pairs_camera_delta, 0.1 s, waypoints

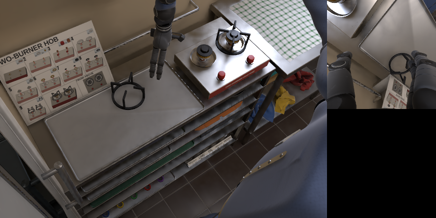R -8 -216 1388, -5 52 85, -27 81 -51, 152, tips 0 -92 177, 15 91 178, -15 90 178. Base. Camera 1229, 4 -53 -85

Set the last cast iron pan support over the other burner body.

position x=-49 y=+25 z=-13 rotation rx=+0.3 ry=-0.4 rz=+0.1 thumb thumb_x=+0 thumb_y=+0 thumb_z=+0 index index_x=+0 index_y=+0 index_z=+0 middle middle_x=+0 middle_y=-1 middle_z=+0 | base forward=+0 left=+0 turn_left=+0.0
